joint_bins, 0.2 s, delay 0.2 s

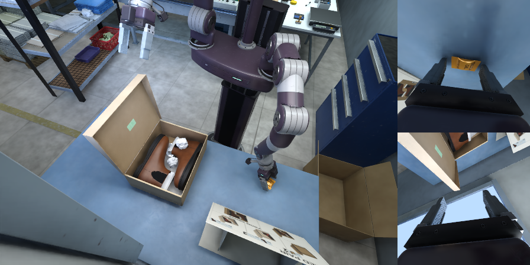R joints 1 1 -2 118 20 29 -16, 483 -161 1379, 59 15 -80, -5 99 16, 86. L joints 30 90 11 97 36 -41 22, 292 422 797, 4 47 -88, -100 9 1, 78. Torso joints 905. Base. Camera 832 322 1727, -50 -32 -80, -58 82 4

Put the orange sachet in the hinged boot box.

128 128 128 128 128 128 128 234 129 128 128 128 127 128 128 151 128 128 128 128
